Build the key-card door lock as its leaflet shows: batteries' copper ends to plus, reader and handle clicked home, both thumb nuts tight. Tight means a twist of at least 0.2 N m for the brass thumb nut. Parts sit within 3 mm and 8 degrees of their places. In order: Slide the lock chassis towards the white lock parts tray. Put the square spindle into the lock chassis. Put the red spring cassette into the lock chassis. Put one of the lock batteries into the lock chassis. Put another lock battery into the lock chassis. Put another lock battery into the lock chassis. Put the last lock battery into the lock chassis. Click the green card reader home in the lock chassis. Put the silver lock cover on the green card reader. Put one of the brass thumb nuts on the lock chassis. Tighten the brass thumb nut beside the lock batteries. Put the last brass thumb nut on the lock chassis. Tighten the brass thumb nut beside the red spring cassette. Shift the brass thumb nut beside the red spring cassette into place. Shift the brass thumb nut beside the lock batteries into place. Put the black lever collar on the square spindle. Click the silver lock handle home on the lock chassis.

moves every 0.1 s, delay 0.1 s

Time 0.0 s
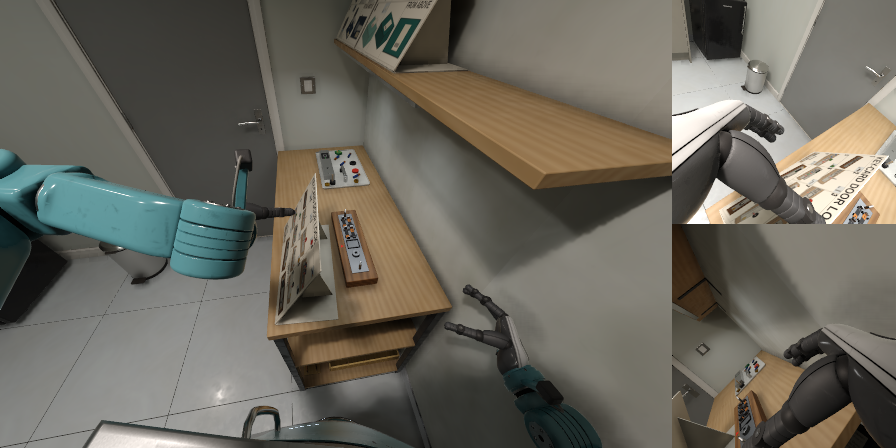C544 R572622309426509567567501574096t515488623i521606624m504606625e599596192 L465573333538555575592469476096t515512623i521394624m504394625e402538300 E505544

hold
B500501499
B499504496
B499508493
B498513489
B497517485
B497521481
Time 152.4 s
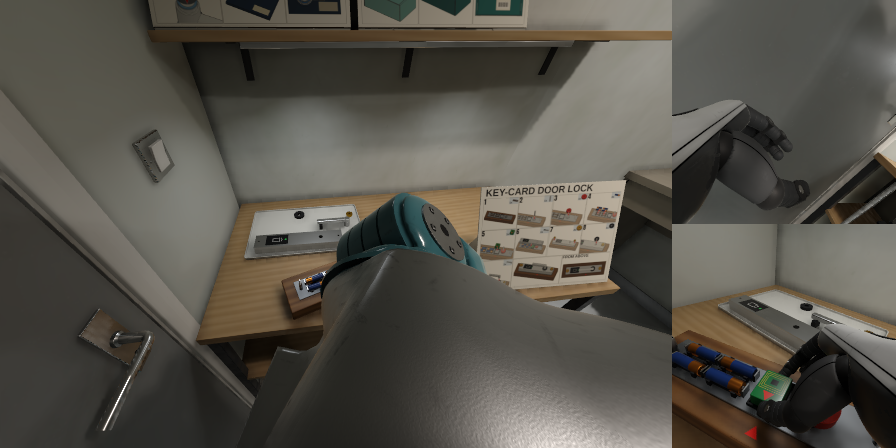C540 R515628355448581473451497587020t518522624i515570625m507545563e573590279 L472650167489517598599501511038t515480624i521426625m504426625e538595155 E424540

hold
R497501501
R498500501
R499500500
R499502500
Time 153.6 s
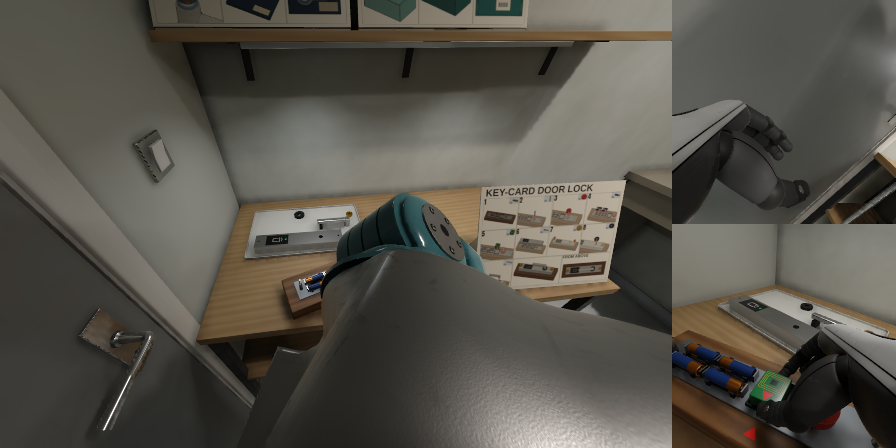C540 R515628355448581473450498587020t519521624i515569625m507545563e573590280 L472650167489517598599500511038t515480624i521426625m504426625e538595155 E424540

R501500501
R500501501
R500502500
Rt501538486
R500503500
hold
R502503500
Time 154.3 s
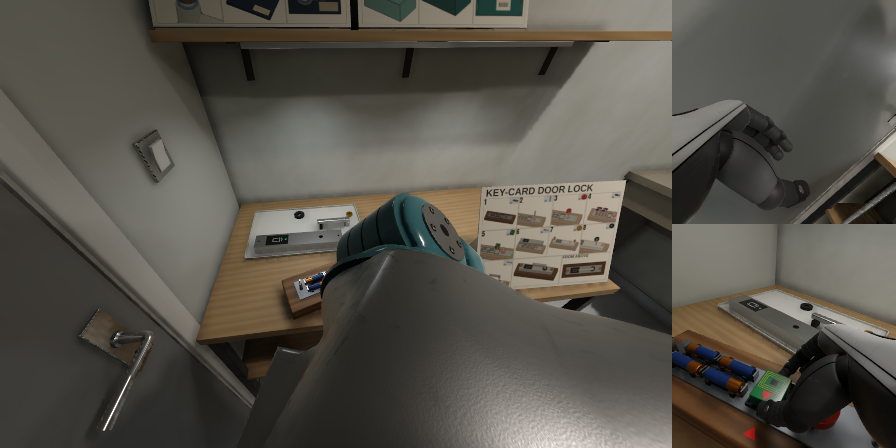C540 R515628355448581473451497587020t519522624i515569625m507545563e573590280 L472650167489517598599500511038t515480624i521426625m504426625e538595155 E424540

R503501500
R503502500
R503501499
R503500499
R501501499
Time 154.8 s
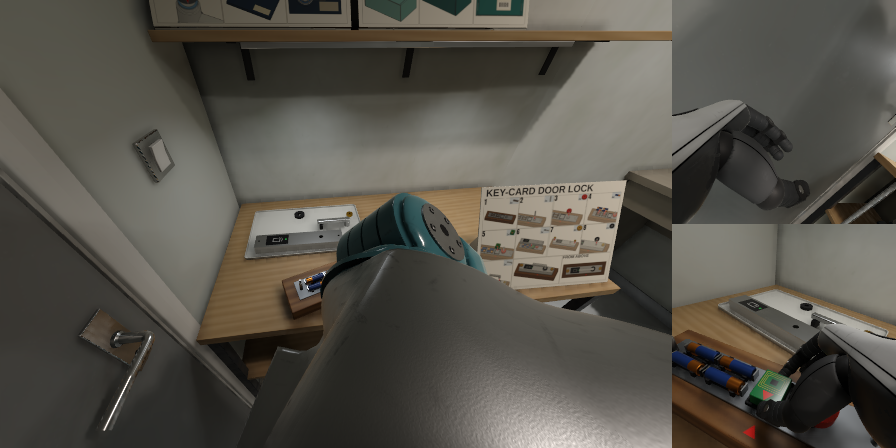C540 R516628355448581473450497587020t519522624i515570625m507545563e574589279 L472650167489517598599500511038t515480624i521426625m504426625e538595155 E424540

R501502499
R501503500
R500504500
hold
R502503499
R503502497
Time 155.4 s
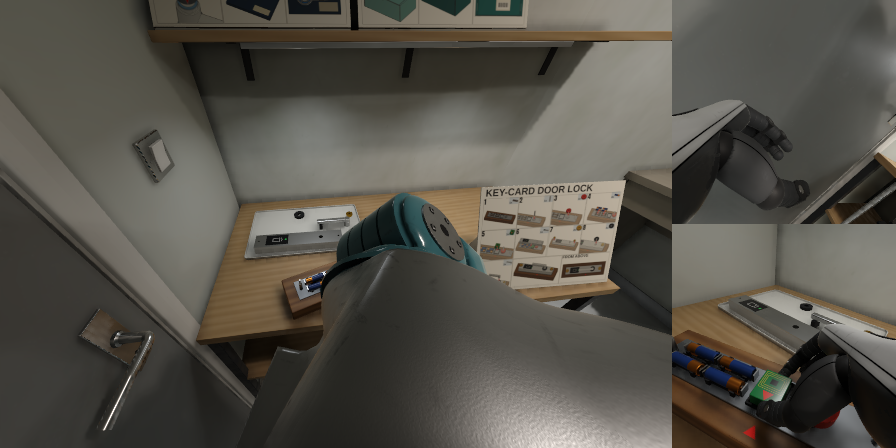C540 R515628355448581473451497587020t519522624i515569625m507545563e573590279 L472650167489517598599500511038t515480624i521426625m504426625e538595155 E424540

hold
R502501497
R502500497
R501501498
R500502499
R500503499
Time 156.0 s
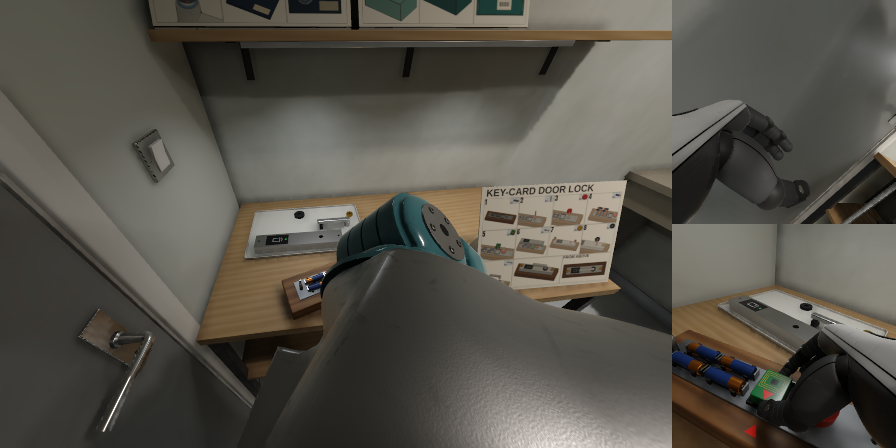C540 R516628354448581473451497587020t518523624i515570625m507545563e574589279 L472650167489518598599500511038t515480624i521426625m504426625e538595154 E424540

R500504499
hold
R501503498
R500502496
hold
R499501495
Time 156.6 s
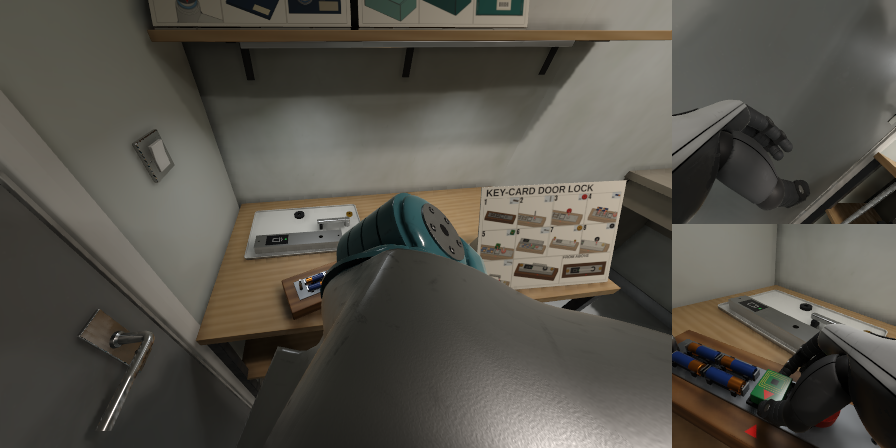C540 R515628354448581474451497587020t518523624i515571625m507545563e573589278 L472650167489518598599500511038t515480624i521426625m504426625e538595154 E424540

R499501496
R499501498
R499502499
R499503499
hold
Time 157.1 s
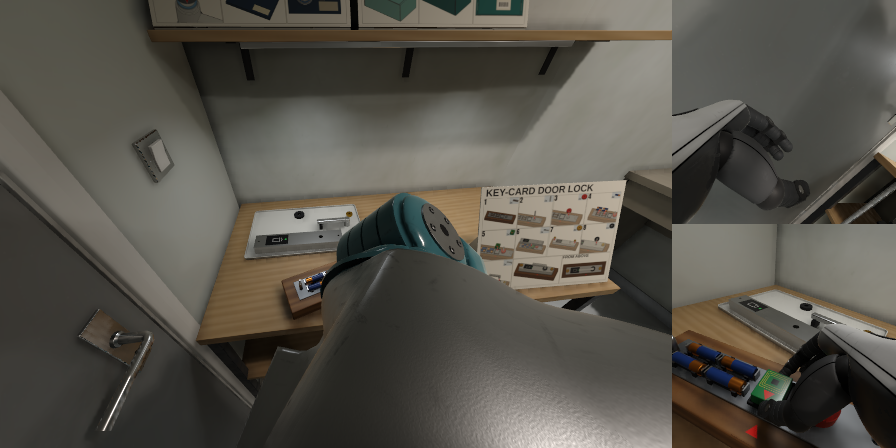C540 R515628354448581473451497587020t518523624i515571625m507545563e573590279 L472650167489517598599501511038t515480624i521426625m504426625e538595155 E424540

R499504499
R499503498
R497502497
hold
R496501497
R497500498
R498501499
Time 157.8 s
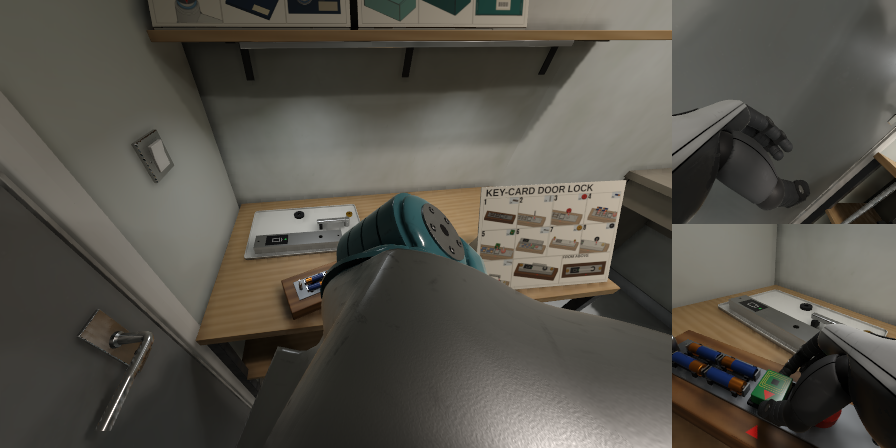C540 R515628354448581473451497587020t517523624i514571625m507545563e573589278 L472650167489518598599501511038t515480624i521426625m504426625e538595155 E424540

R498503499
R498503499
R498503499
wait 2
R498504499t501519495i503480494
Rt499500500i500499500
Rt500499500i500501500
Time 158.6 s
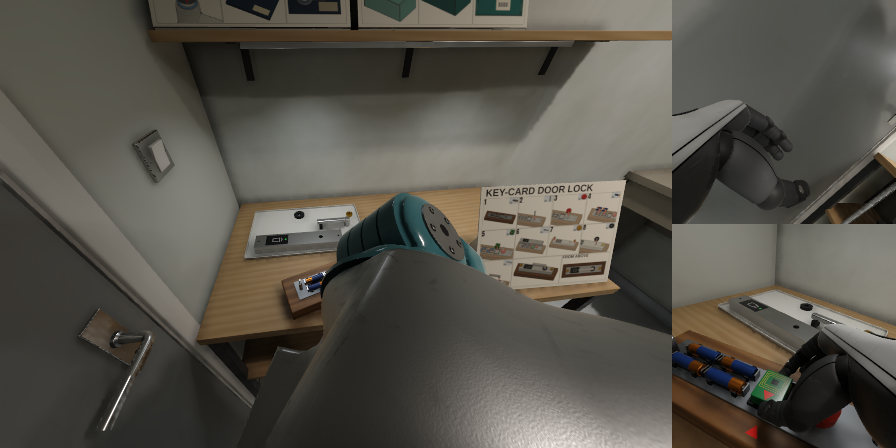C540 R515628355448581473451497587021t518521624i515571625m507545563e573590279 L472650167489517598599501511038t515480624i521426625m504426625e538595155 E424540

R499502499t500499500i500502500
R502494500t500499500i500502500
R505485502500500499500t500498500i500502500
R507474504501500495500t499491500i500508500m500500503
R507469504503501491500t498493500m500499505
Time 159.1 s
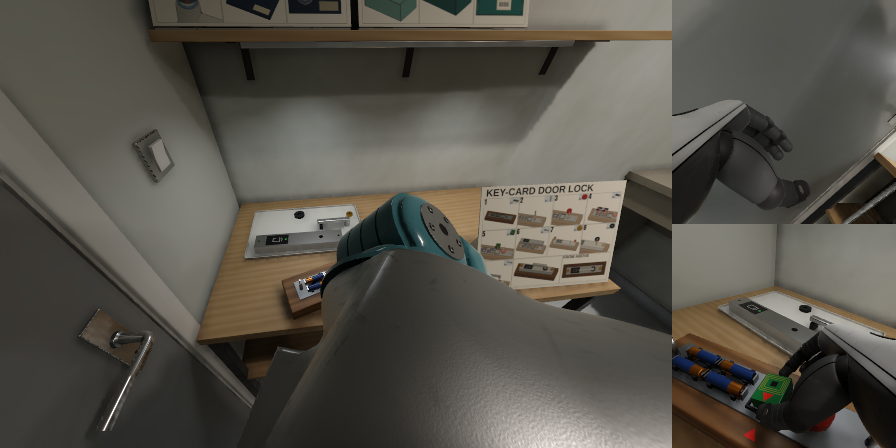C540 R517623355450583473451498587027t517518624i515575625m507545563e576586280 L472650167489517598599501511038t515480624i521426625m504426625e538595155 E424540

R505474504504501489500t498495500i500505500m499500507
R504484504504501490500m499500506
R503492503502501494500t499501500i500499500m499500506
hold
R500500500m500499503
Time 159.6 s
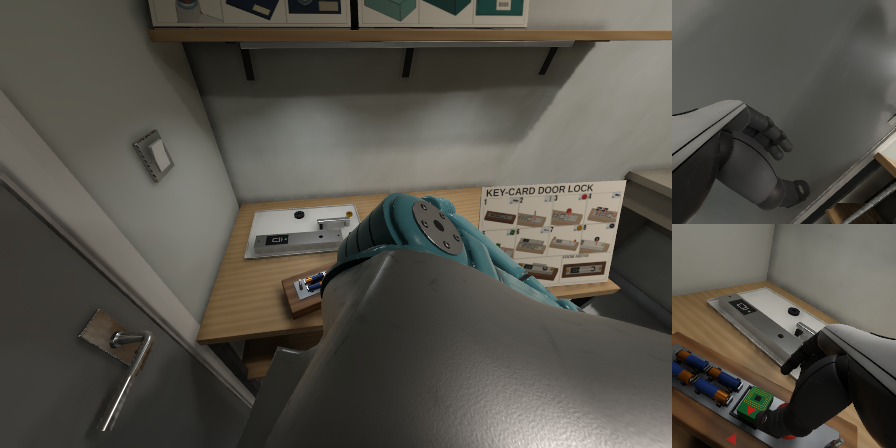C540 R519615357461590478452501588033t515514624i515580625m506544573e580580282 L472650167489517598599500511038t515480624i521426625m504426625e538595155 E424540

hold
hold
R495509496501501500500
R490517493501503499500
R489520494
R493519496500501500500
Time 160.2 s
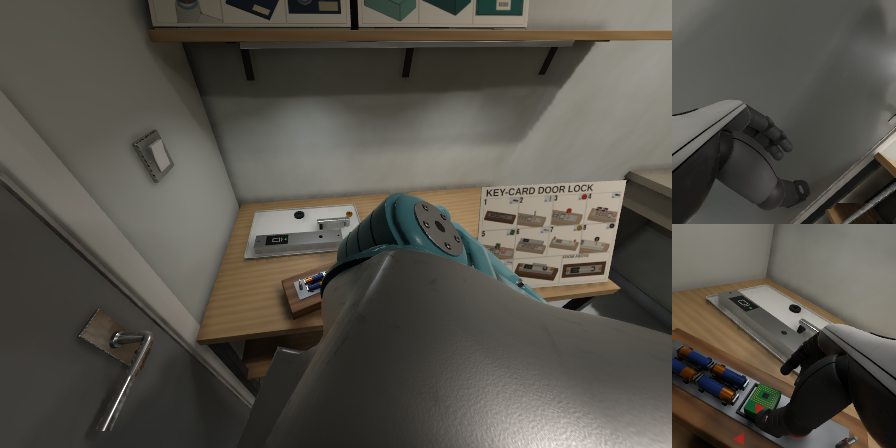C540 R516620355462590480455500589033t515514624i515580625m506543574e578584279 L472650167489517598599500511038t515480624i521426625m504426625e538595155 E424540

R495518497
R495516497
R497510498
R499504500
hold
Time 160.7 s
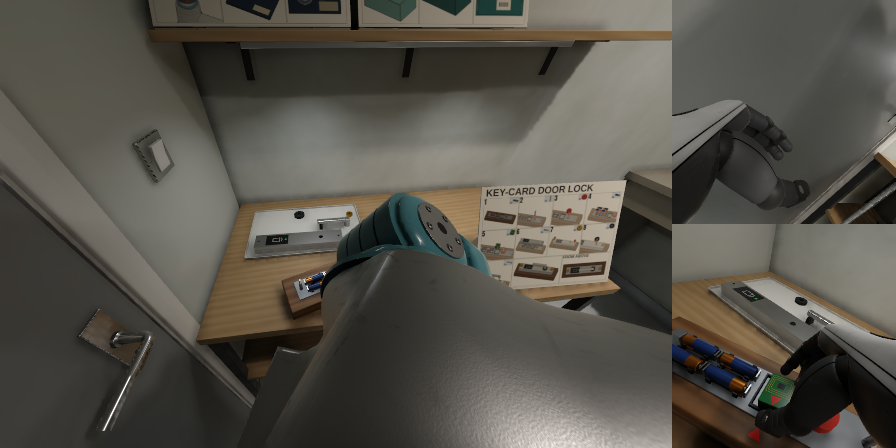C540 R514627354461590480455500589033t515514624i515580625m506543574e576587278 L472650167489517598599500511038t515480624i521426625m504426625e538595155 E424540

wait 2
Rt500505500i501495500
hold
Ri500495500
Rt500504500i500496500
Rt500504500i500496500
Rt500504500i500496500
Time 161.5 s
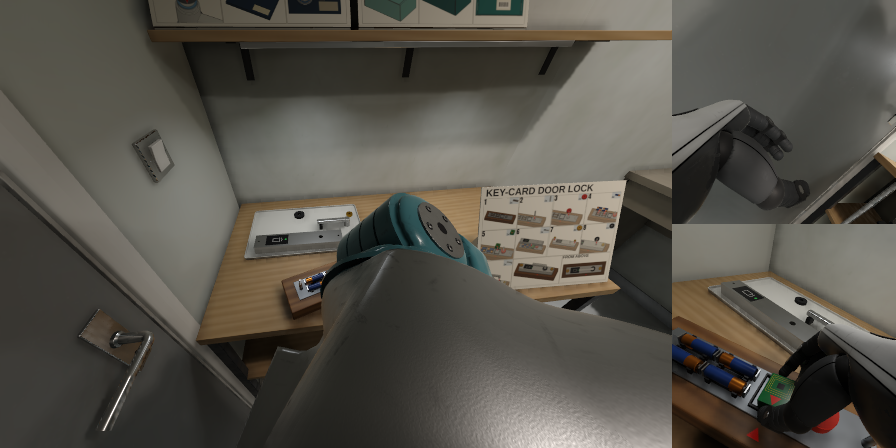C540 R514627354461590480455500589023t515520625i515573625m506543574e576587278 L472650167489517598599500511038t515480624i521426625m504426625e538595155 E424540

Rt500501500i500499500
Rt500510498i501490498m500500499
Rt501522494i502479494m500500497
Rt503531490i504470490
R500495500m500500497
R500485500t503530490i504470490m500500497
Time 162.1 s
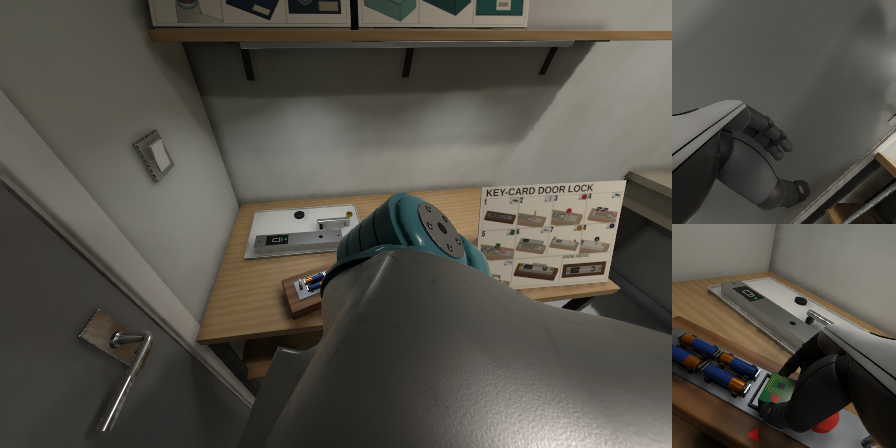C540 R514626354461590480455500589019t515523624i516572625m506543571e576586278 L472650167489517598599500511038t515480624i521426625m504426625e538595155 E424540

R499485499500501500500m500500497
R497495498500502500500m500500497
R497503498500502500500m500500497
R498503499
Rm500500497
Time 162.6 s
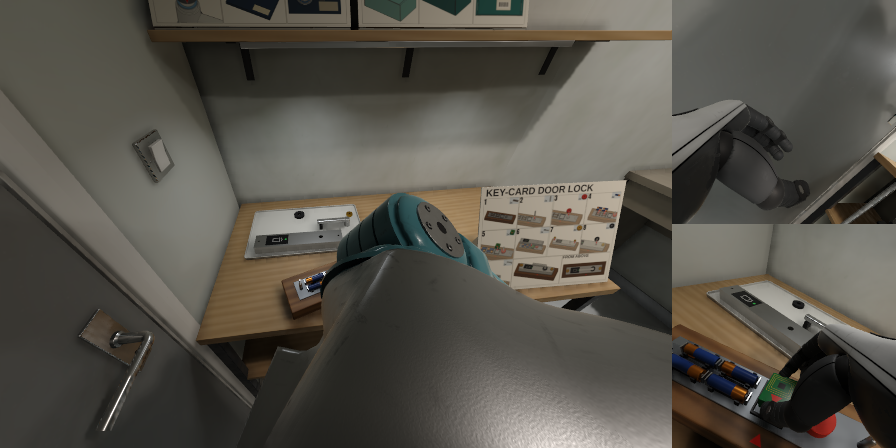C540 R513623354461590481457500590019t515523624i514572625m506543565e576586277 L472650167489517598599500511038t515480624i521426625m504426625e538595155 E424540

hold
hold
R500501500500499502500m500501498
R500503500499498505500
R500504500499498506500
R501505500
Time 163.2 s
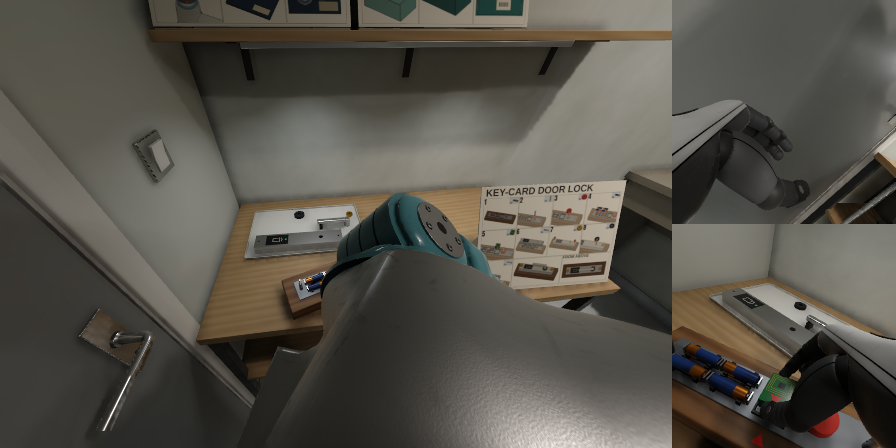C540 R513624353456588479455498589020t515523624i514572625m506544563e576586277 L472650167489518598599500511038t515480624i521426625m504426625e538595155 E424540

R500505500
R500505500
R500505500
R500505500e501499500
R500505500e503497501
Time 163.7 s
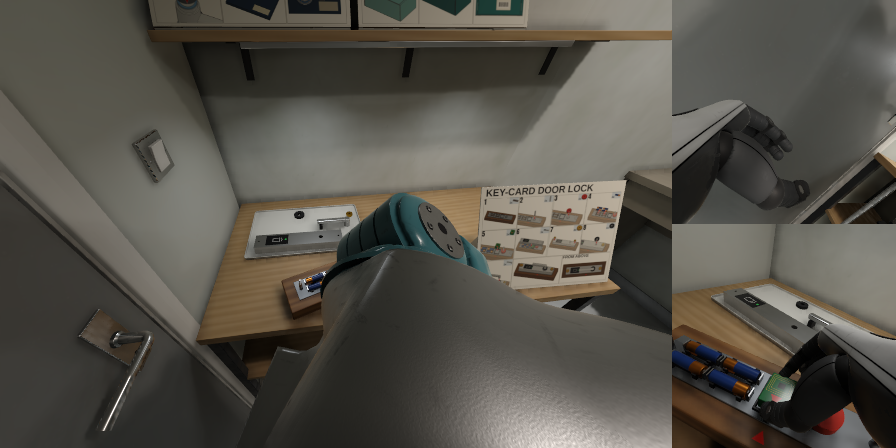C540 R513627353456587479455498589020t516523624i514571625m506544563e575587277 L472650167489517598599501511038t515480624i521426625m504426625e538595155 E424540

hold
R500500500t501529490m500501500
hold
hold
hold
hold
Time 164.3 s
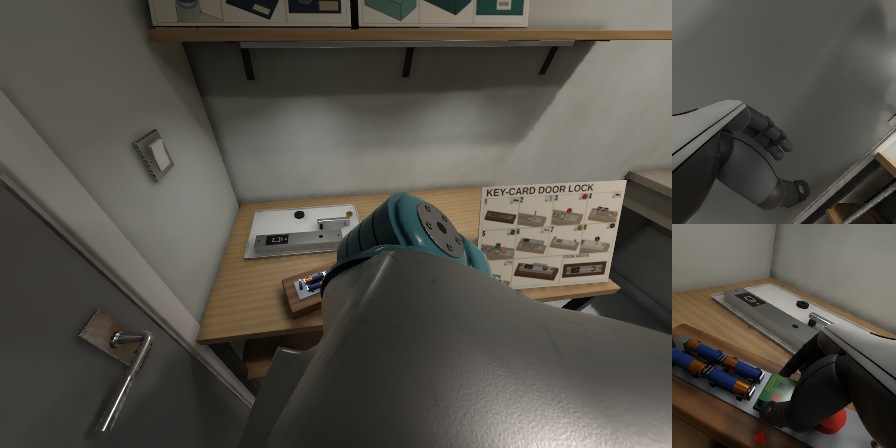C540 R513627353456587479455498589020t515523624i514571625m506545563e576586277 L472650167489517598599500511038t515480624i521426625m504426625e538595155 E424540

hold
Rt502533488i506466487
R501503501t502536487i506464486
R501505500t502536486i506463485
R500507500
R499509500
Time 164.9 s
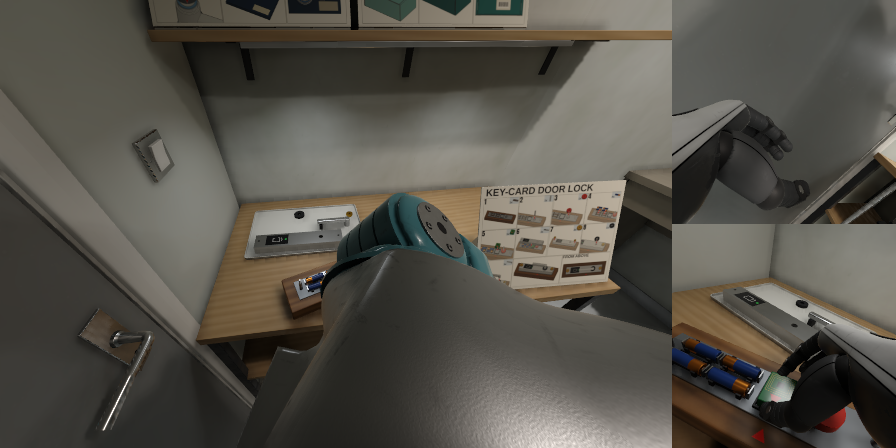C540 R513628354455587480455498589020t516523624i517571625m506545563e576586277 L472650167489517598599500511038t515480624i521426625m504426625e538595155 E424540

R499510500
R499512500
R499514500t503537486i503464485
R499516500500499499500e499501500
R498518499e501498501
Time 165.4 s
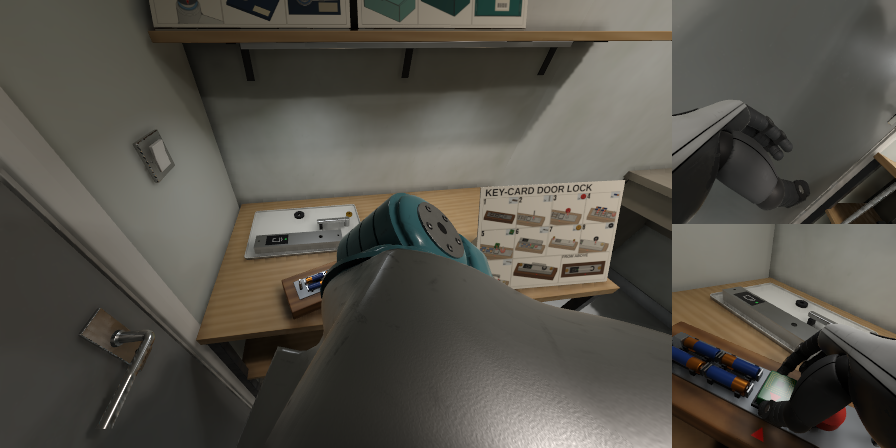C540 R513629355455587480454497589020t518523624i518571625m506545563e576586278 L471651167489517598599501511038t515480624i521426625m504426625e538595155 E424540

R499501500499500499500e499502498
Re496506496
hold
hold
hold
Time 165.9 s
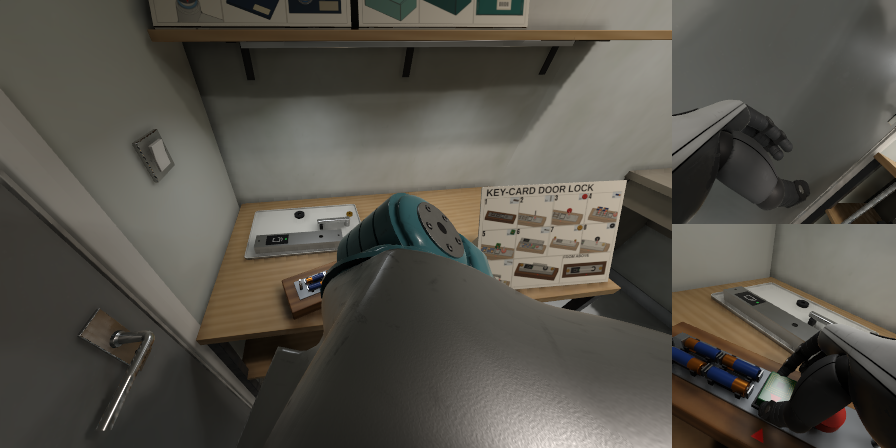C540 R513628354455587479454498589020t517523624i517570625m506545563e576586278 L472650167489517598599501511038t515480624i521426625m504426625e538595155 E424540

hold
R499503499t501520495i501481495
Rt500501500i500499500
Rt500499500i500501500
R500501500t500498500i500501500
R502493501t500498500i500501500
R506482502t500498500i501502500
R510468504t499493500i500507500m500499504
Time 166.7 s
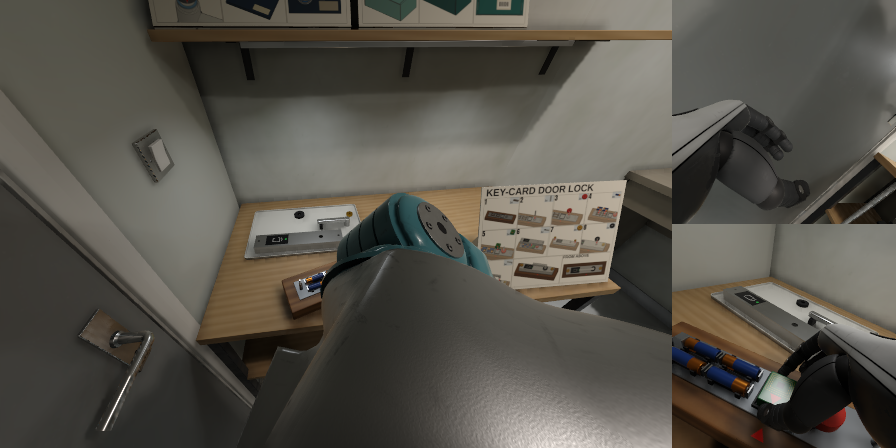C540 R514626354456587479455498589025t517519624i516573625m506545563e577585278 L472650167489518598599501511038t515480624i521426625m504426625e538595155 E424540

R512459505t499495500i499506500m500500506
R510459505t499497500i498503500m500500506e507490507
R508466504m500500506e498504506
R504480502m500499505e496507504
R501493501m500499504
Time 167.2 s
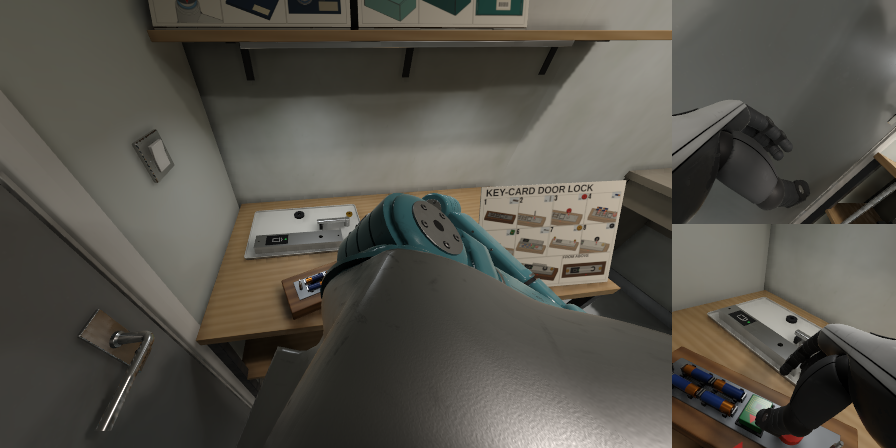C540 R519607356456587479455498589031t516515624i515578625m506544572e580581281 L472650167489517598599501511038t515480624i521426625m504426625e538595155 E424540

hold
hold
Rm500500501
Rt499497501i501504501m500500505
Rt499489501i503512501m499502521
Rt500480500i505522500m499523542
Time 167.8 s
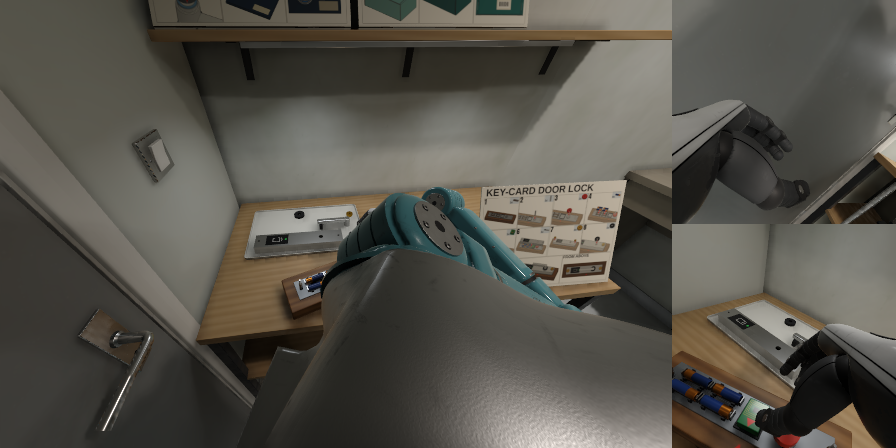C540 R519607356456587479454498589036t515512625i516583626m506543580e580581281 L472650167489518598599500511038t515480624i521426625m504426625e538595155 E424540

Rt500477498i506522498m500555545
Rt500482498i506513499m501554531
Rt500490498i504507498m501539511
Rm501520500
hold
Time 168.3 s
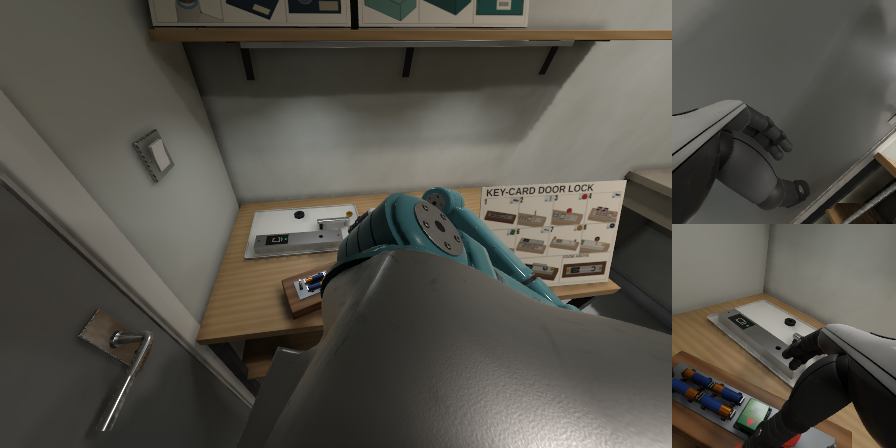C540 R519607356456587479454498589096t515488623i523605624m506603626e580581281 L472650167489517598599500511038t515480624i521426625m504426625e538595155 E424540

R499500501t500502501i500494501m500497499
R491500508500502501500t500508501i500491501m500488500
R481499517499504502500t500510501i500491501m500487500
R469499527498506504500t500512501i500494500m500494500
R462501533497508505500t500505501i500499500m501500500
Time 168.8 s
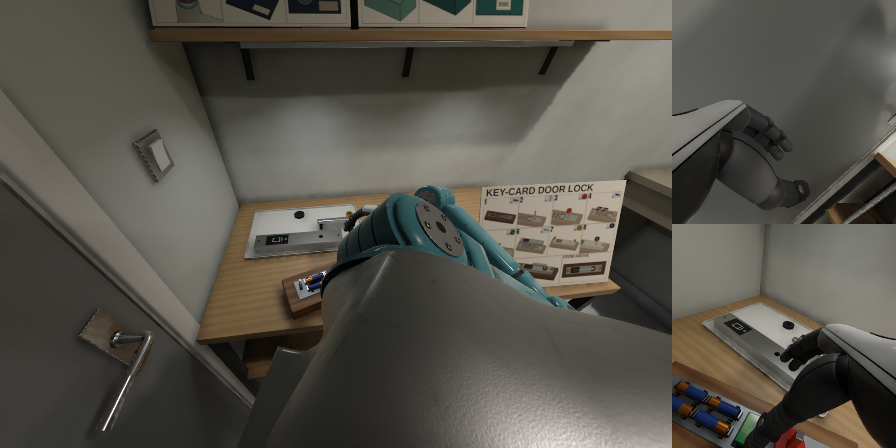C540 R512607363452585480459498591082t515497625i523595625m506593625e578584289 L472650167489517598599500511038t515480624i521426625m504426625e538595155 E424540

R458503536498509506500t500507502i500495501m500496500
R457506537498510506500t500493498i500497500m500499500
R457511537498511506500t500499499
R459518535498511507500t500497498
R463527531499511507500t500501499
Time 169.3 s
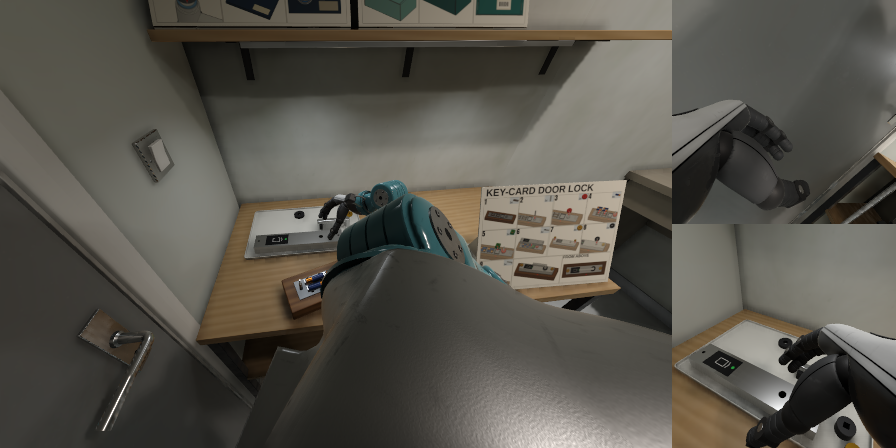C540 R487612383439578486477500597079t515498625i523591625m506592625e566594308 L472650167489518598599500511038t515480624i521426625m504426625e538595155 E424540

R469534526499510506500t500503499
R478534518499508505500t500510501i500495501m500495500
R487529510500506504500t501522501i500489501m500489500
R494518504500504502500t500501500i500501500m500501500
Rt500495499m500504500
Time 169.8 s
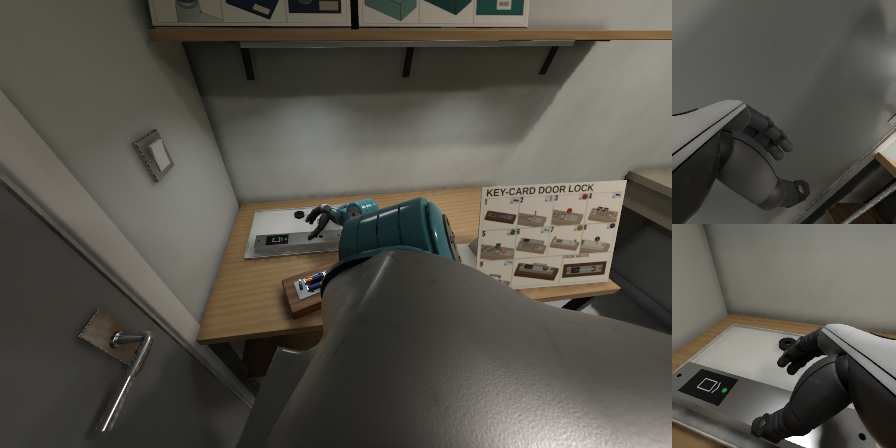C540 R479625390432573492488500599057t516513625i523584626m506585625e554602310 L472650167489518598599500511038t515480624i521426625m504426625e538595155 E424540

hold
hold
hold
R491507499
R483513498
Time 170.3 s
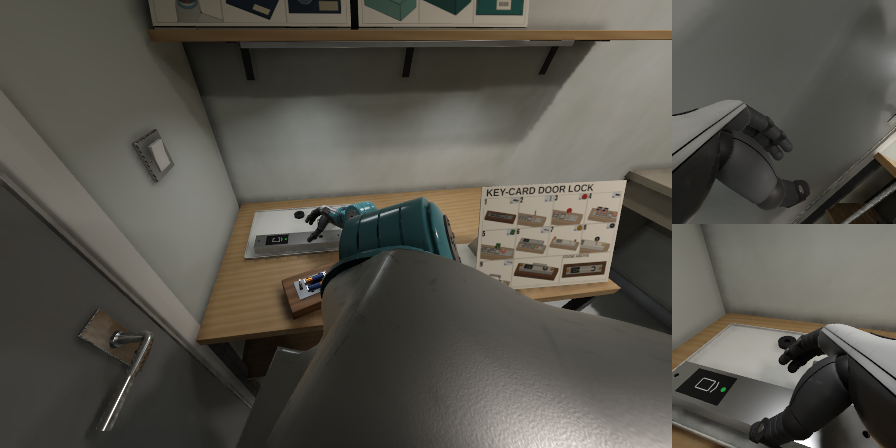C540 R476627390432573492488500599074t515502624i523591625m506591625e553603310 L472650167489517598599501511038t515480624i521426625m504426625e538595155 E424540

R482517498
R486516499
R489516499
R491515498
R494509499
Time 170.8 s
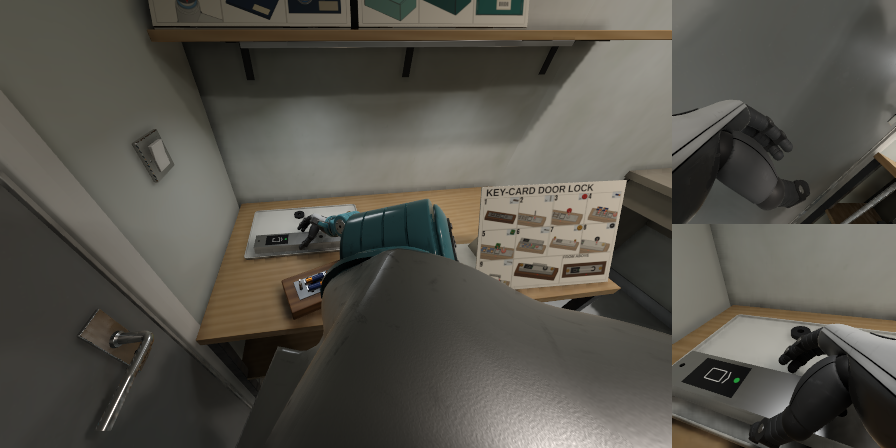C540 R470635389432573492488500599074t515502624i523591625m506591625e547606309 L472650167489518598599500511038t515480624i521426625m504426625e538595155 E424540

hold
hold
hold
Rt500506500i500495500m500495500
hold
Rt500506500i500495500m500495500
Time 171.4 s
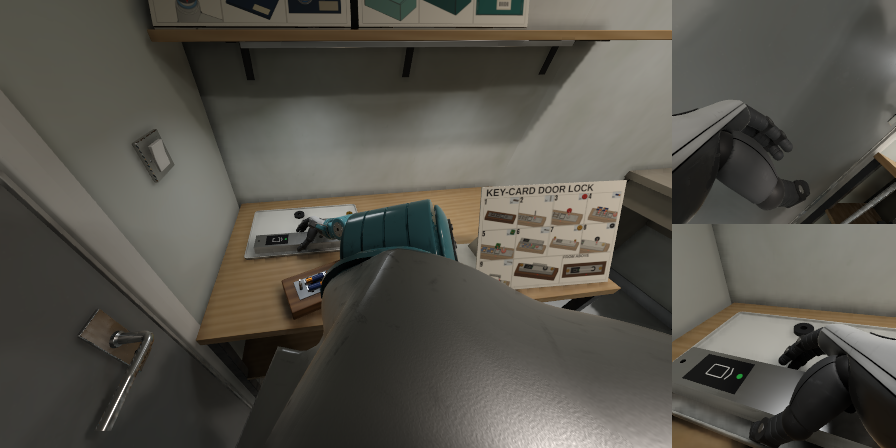C540 R469635389432573492488500599067t515506624i523588625m506588625e546606309 L472650167489517598599500511038t515480624i521426625m504426625e538595155 E424540

Rt500506500i500495500m500495500
Rt500505500i500495500m500495500
Rt500505500i501495500m500495500
Rt499500500i501495500m500495500
Ri501500500m500499500
Rt500513499i499495500m500495499
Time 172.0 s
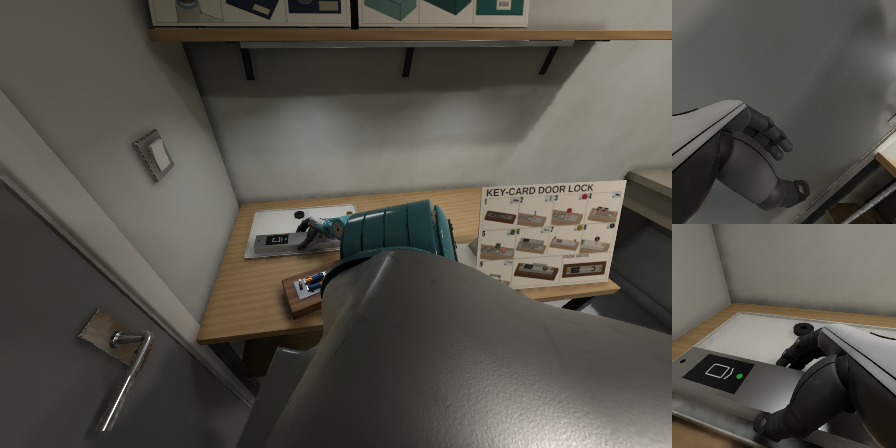C540 R469635389432573492488500599058t515509624i524582625m506582625e546606309 L472650167489518598599500511038t515480624i521426625m504426625e538595155 E424540

Rt502527496i499489499m500490498
Rt503535493i498484498m500485497
Rm500485496
R500495500t503534492i498482497m499482496
R500486500
R501473500
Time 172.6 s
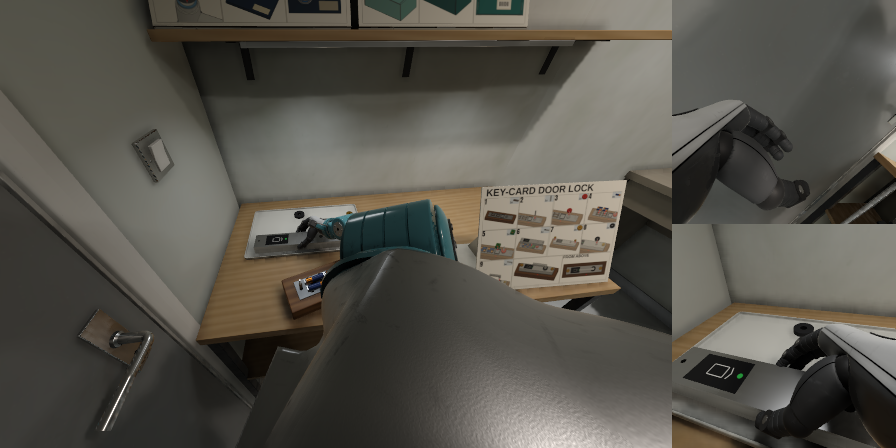C540 R470633389432573492488500599053t515513624i523581625m506581625e547606309 L472650167489518598599500511038t515480624i521426625m504426625e538595154 E424540

R504462498500499501500m500483496
R510453492500496501500
R517447484500493500500
R526449475500491500500
R534457467500490500500e533482485
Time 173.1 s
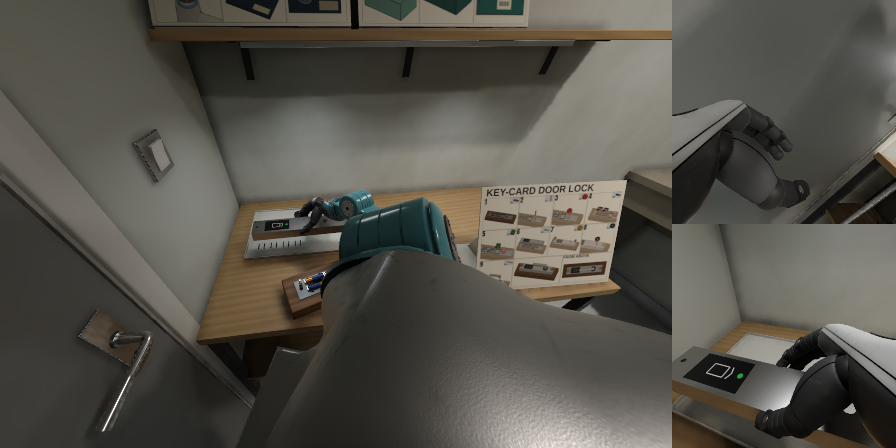C540 R477610383433573487480500598053t515513624i523581625m506581625e557600311 L472650167489518598599500511038t515480624i521426625m504426625e538595154 E424540

R541471461500490500500
R545485457500490500500
R548496456499490501500
R548503456499490501500
R542509461500491500500
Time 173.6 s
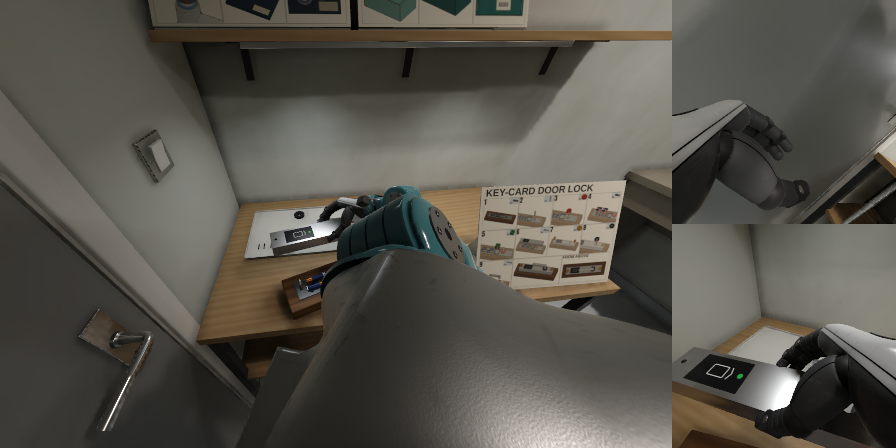C540 R499603361436573476464500593053t515513624i523581625m506581625e572592290 L472650167489518598599501511038t515480624i521426625m504426625e538595155 E424540

R533512469500493500500
R521510480
R510506491499498500500
hold
hold
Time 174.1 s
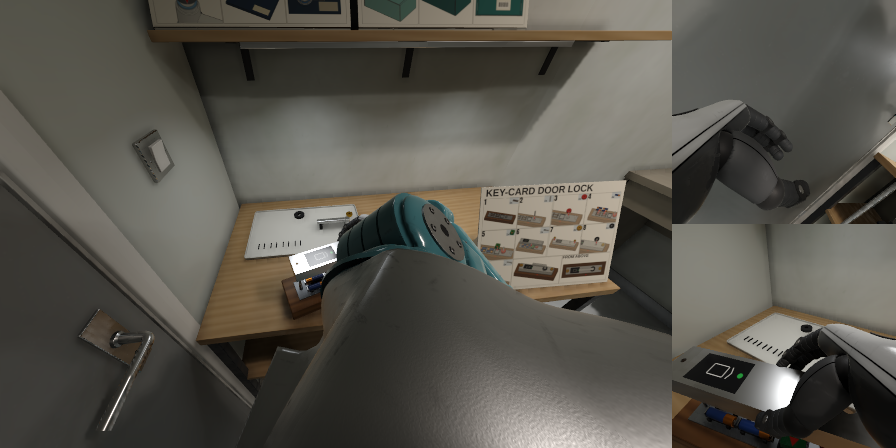C540 R509607352438573471458500591053t515513624i523581625m506581625e574589278 L472650167489518598599500511038t515480624i521426625m504426625e538595155 E424540

hold
R499507500
R498514500500499500500
R498519500e498503499
R499518500e503497499
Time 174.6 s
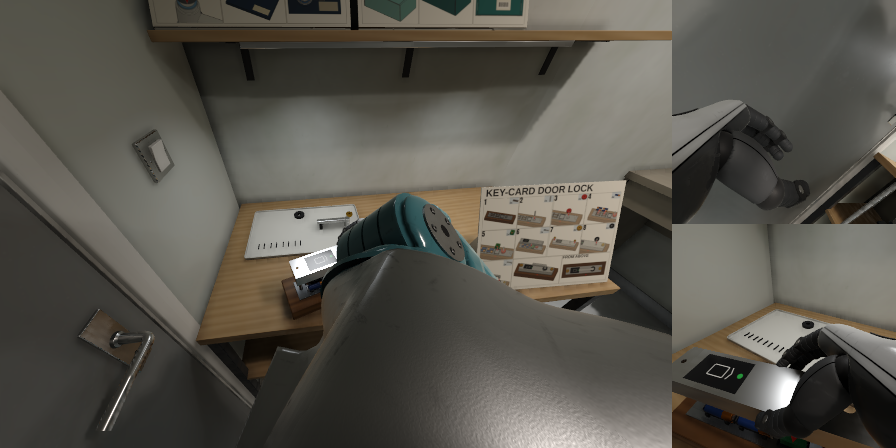C540 R508612352438573470457500590053t515513624i523581625m506581625e573590278 L472650167489518598599501511038t515480624i521426625m504426625e538595154 E424540

R501511500e504495499
R501503500
hold
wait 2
R500500500
R499501500
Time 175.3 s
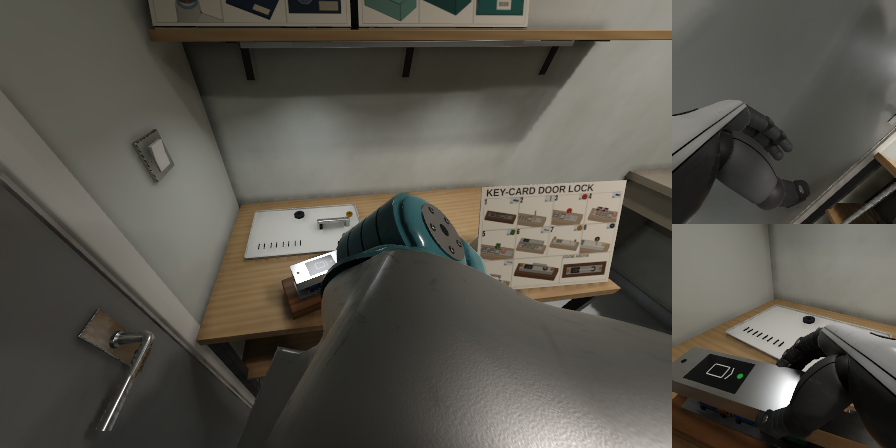C540 R509615352438573471457500590053t515513624i523581625m506581625e574589277 L472650167489518598599500511038t515480624i521426625m504426625e538595155 E424540

R499503500
R500504500
R501505500
R501505500e502497500
R500505500t505534492e505494501
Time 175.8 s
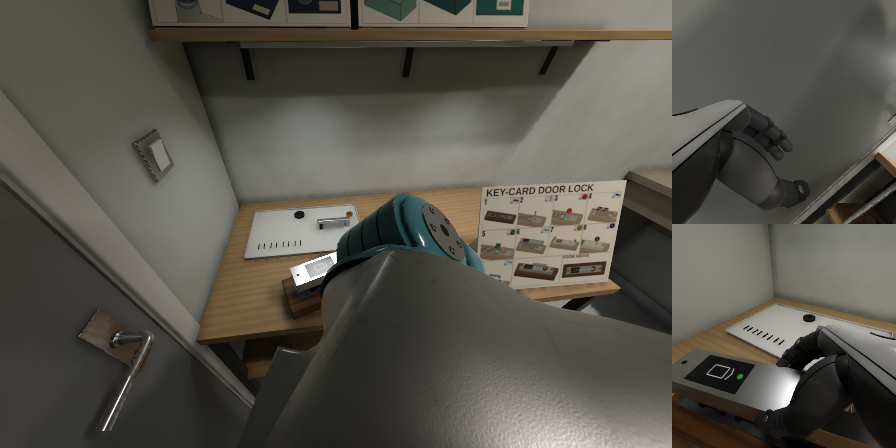C540 R508618352438573471457500590053t515513624i523581625m506581625e573589277 L472650167489518598599500511038t515480624i521426625m504426625e538595155 E424540

R500505500e506494501
R501505500e504496501
R500499500e500500500
hold
hold
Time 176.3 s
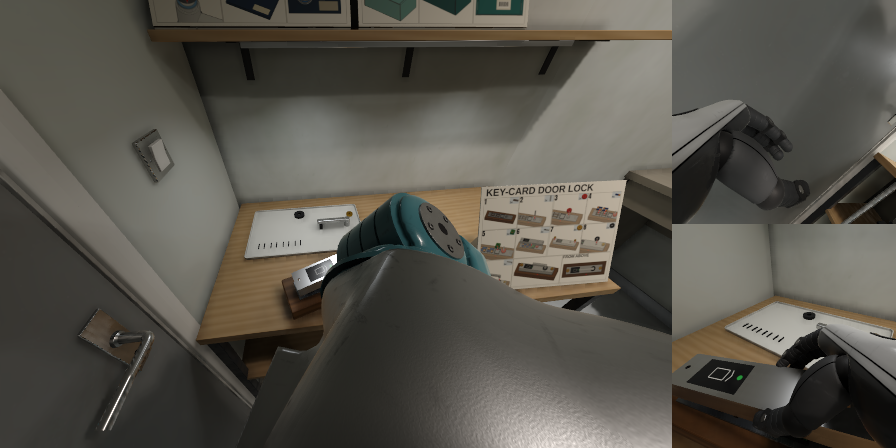C540 R508619352438573471457500590053t517512624i523581625m506581625e575588278 L472650167489518598599500511038t515480624i521426625m504426625e538595155 E424540

hold
Rt501534492
hold
hold
R501500500
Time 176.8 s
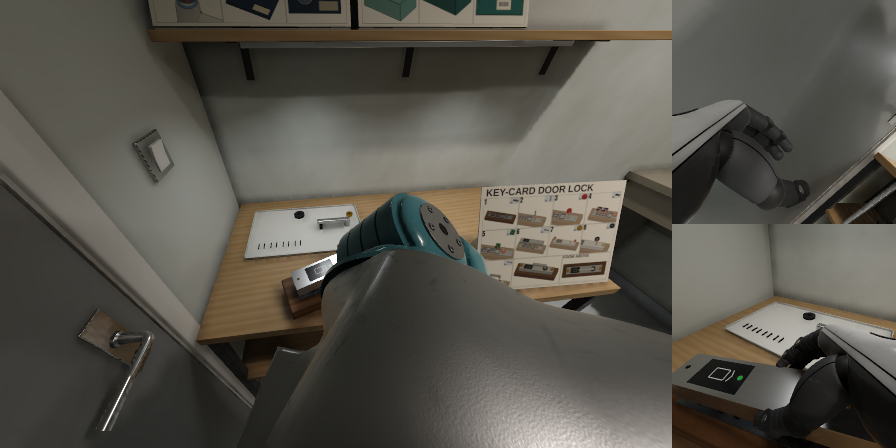C540 R508619352438573471457500590053t516512624i523581625m506581625e574588278 L472650167489518598599500511038t515480624i521426625m504426625e538595155 E424540

R501501500
hold
R500501500
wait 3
R500499500
hold
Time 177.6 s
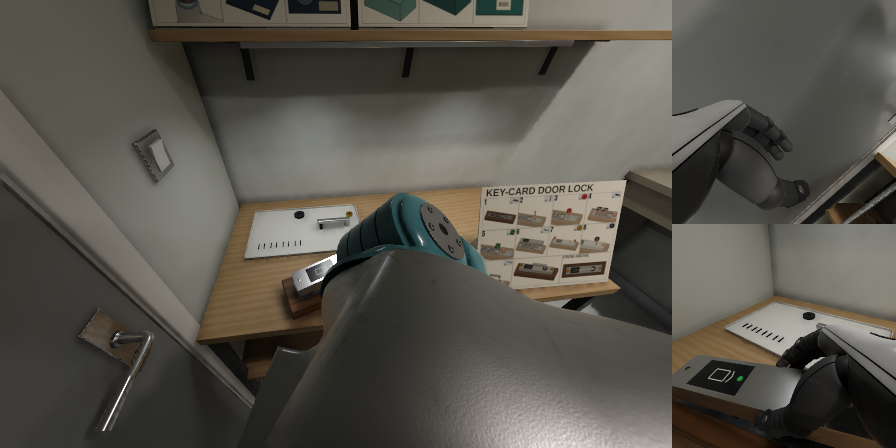C540 R509619352439573470457500590053t515512624i523581625m506581625e575588278 L472650167489517598599500511038t515480624i521426625m504426625e538595155 E424540

hold
R500498499
R500499499
R500500500
R500502500
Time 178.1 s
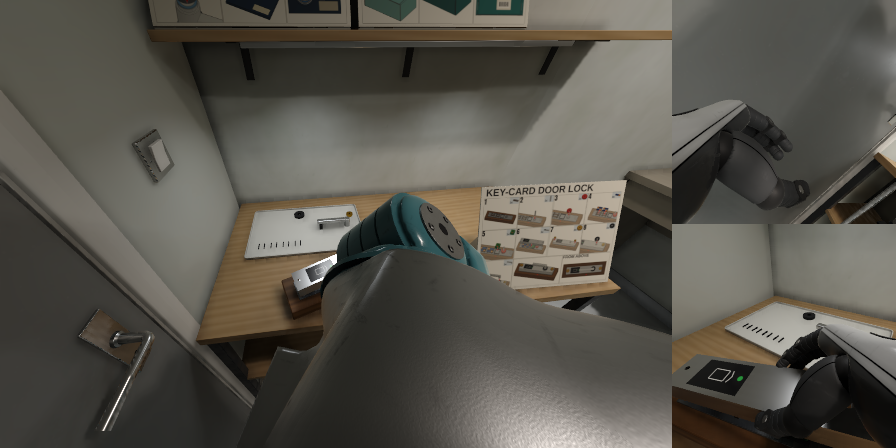C540 R509619352438573471457500590053t515512624i523581625m506581625e575588277 L472650167489518598599500511038t515480624i521426625m504426625e538595155 E424540

R500502500
hold
hold
R500498499
R499498500
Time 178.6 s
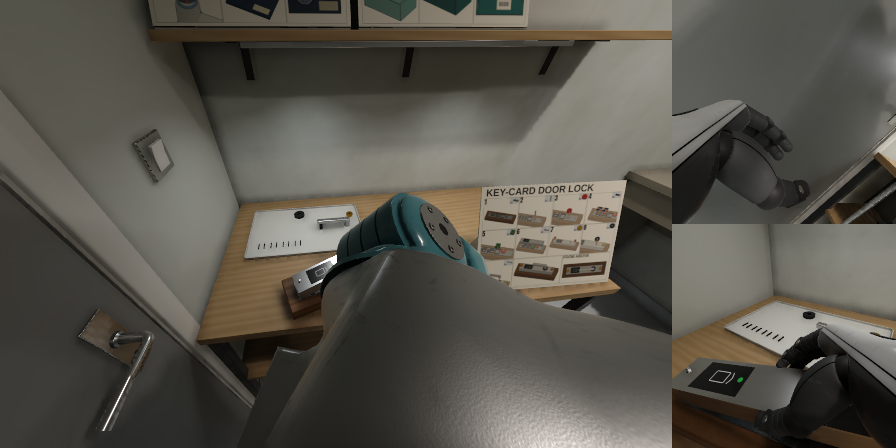C540 R509619352439573471457500590053t515512624i523581625m506581625e574588277 L472650167489518598599500511038t515480624i521426625m504426625e538595155 E424540

hold
R499501501
R499502500
R500502500500501500500
R500502500
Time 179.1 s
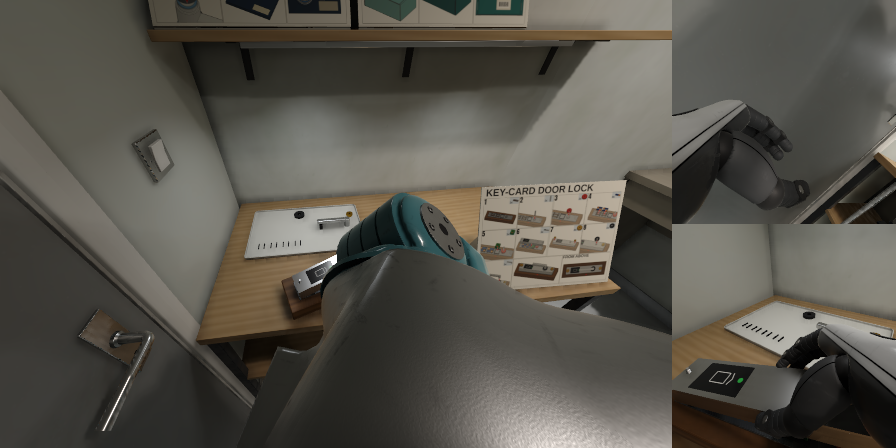C540 R508620352438573471457500590053t515512624i523581625m506581625e574588277 L472650167489517598599501511038t515480624i521426625m504426625e538595155 E424540

R500502500499500500500
hold
R500502500500499500500
hold
hold
